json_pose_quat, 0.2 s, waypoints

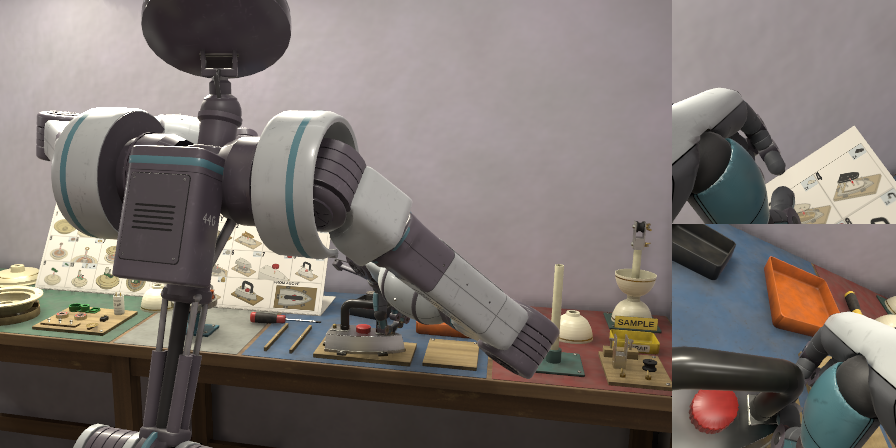R 638 -158 59, -1 0 -100, 93 -38 0, 0, tips 23 47 133, 27 71 136, 9 55 78. L 849 246 343, 36 2 -93, -93 -4 -37, 5, tips 25 -40 134, 26 -77 136, 9 -54 92. Base. Camera -988 -625 677, 92 35 -20, 36 -93 0
{"right": {"position": [0.638, -0.158, 0.059], "rotation": [0.000, 0.829, 0.559, -0.004], "gripper": 0.000, "thumb": [0.023, 0.047, 0.133], "index": [0.027, 0.071, 0.136], "middle": [0.009, 0.055, 0.078]}, "left": {"position": [0.849, 0.246, 0.343], "rotation": [0.134, -0.710, 0.680, -0.128], "gripper": 0.005, "thumb": [0.025, -0.040, 0.134], "index": [0.026, -0.077, 0.136], "middle": [0.009, -0.054, 0.092]}, "base": [0.000, 0.000, 0.000]}

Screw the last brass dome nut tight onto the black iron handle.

{"right": {"position": [0.637, -0.160, 0.059], "rotation": [0.000, 0.827, 0.563, -0.004], "thumb": [0.028, 0.069, 0.119], "index": [0.032, 0.048, 0.120]}, "left": {"rotation": [0.134, -0.709, 0.681, -0.128], "thumb": [0.025, -0.039, 0.134]}}
